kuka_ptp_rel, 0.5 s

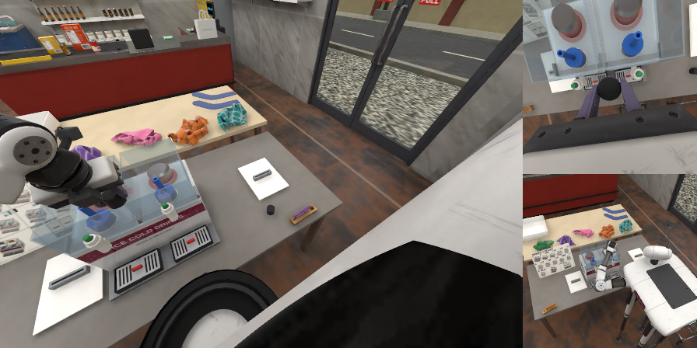R joints -88 94 61 128 83 96 136, 619 147 399, 34 2 -94, 4 -100 0, 37. Torso joints 672. Base. Camera 238 -40 742, 58 -34 -74, -51 -86 0

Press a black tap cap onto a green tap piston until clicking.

PTP_REL {A1 -7.64, A2 -6.37, A3 6.11, A4 -6.55, A5 8.19, A6 -2.51, A7 12.90}
GRIP(0.4)
